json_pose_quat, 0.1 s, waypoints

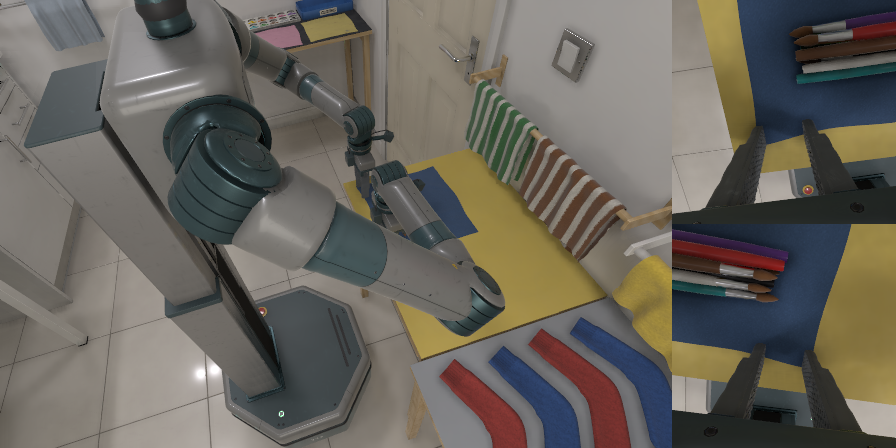R 382 -9 776, 0 0 -100, -1 -100 0, 42. L 390 227 775, 0 1 -100, -2 -100 -1, 42. Base. Camera 132 -585 1641, 12 63 -77, 95 -30 -9
{"right": {"position": [0.382, -0.009, 0.776], "rotation": [0.000, -1.000, 0.006, -0.001], "gripper": 0.042}, "left": {"position": [0.390, 0.227, 0.775], "rotation": [0.003, -1.000, 0.008, 0.000], "gripper": 0.042}, "base": [0.000, 0.000, 0.000]}

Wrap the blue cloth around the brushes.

{"right": {"position": [0.382, -0.010, 0.772], "rotation": [-0.002, -1.000, 0.001, -0.001]}, "left": {"position": [0.390, 0.227, 0.770]}}
